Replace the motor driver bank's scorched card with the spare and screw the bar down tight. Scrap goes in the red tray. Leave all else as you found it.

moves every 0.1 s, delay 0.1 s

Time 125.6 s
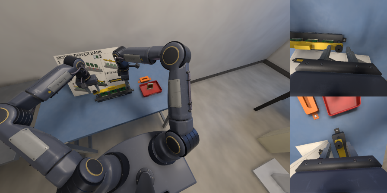C556 R466636373500600500516500401050e529554330 L411636353500600500405500469050e381580280

R506476496500485500500 L499476493500485500500
R510477493500483500500 L498477489500484500500
R514482488500483500500 L497482483500483500500
R517485486500483500500 L496485478500483500500
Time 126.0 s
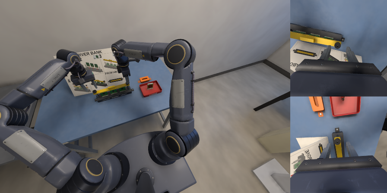C556 R470626370500600500540500408050e533551327 L410626349500600500415500447050e381575276

R520488484500483500500 L495488475500483500500
R521489484500484500500 L496489475500484500500
R518491487500487500500 L497491479500487500500
R513493490500490500500 L497493483500490500500
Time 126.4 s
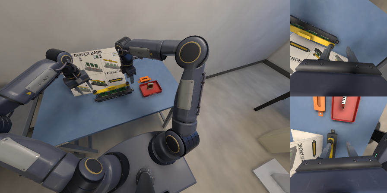C556 R477622365500600500557500418050e542546322 L408622340500600500428500431050e379569266

R507497494 L498496491500494500500
R503499497500498500500
L501500499
hold
